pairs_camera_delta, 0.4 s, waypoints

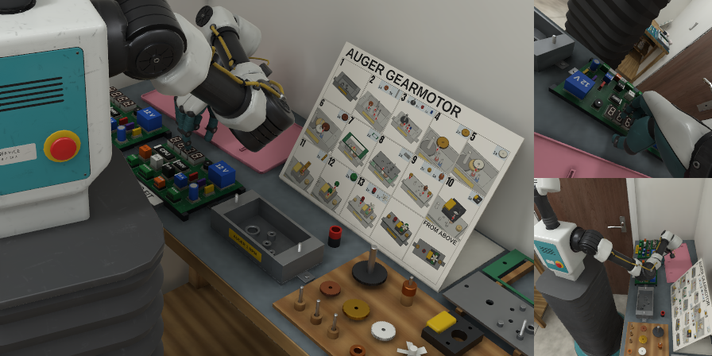R -139 -78 1809, -7 82 57, -75 33 -57, 21, tips 15 22 124, 15 73 127, 7 44 74, -10 40 66, -21 39 60. Base. Camera 1039, 6 -81 -58

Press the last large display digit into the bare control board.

position x=-19 y=-33 z=-37 rotation rx=+0.2 ry=+7.1 rz=+4.2 grip=+27 thumb thumb_x=+0 thumb_y=-18 thumb_z=+0 index index_x=+0 index_y=+17 index_z=-2 middle middle_x=+0 middle_y=+0 middle_z=+0 ring ring_x=+0 ring_y=+0 ring_z=+0 little little_x=+0 little_y=+0 little_z=+0 | base forward=+0 left=+0 turn_left=+0.0
